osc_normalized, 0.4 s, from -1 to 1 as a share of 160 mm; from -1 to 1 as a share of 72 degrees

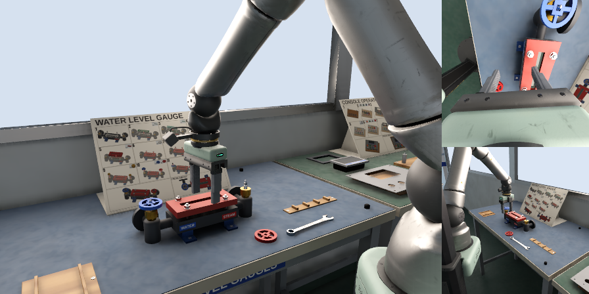R 446 -231 973, 1 0 -100, 72 -69 1, 69. Camera 321 473 1262, 12 -96 -24, -99 -12 0

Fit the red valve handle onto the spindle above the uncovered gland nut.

[-0.601, -0.093, -0.132, -0.002, 0.001, 0.000, -0.31]
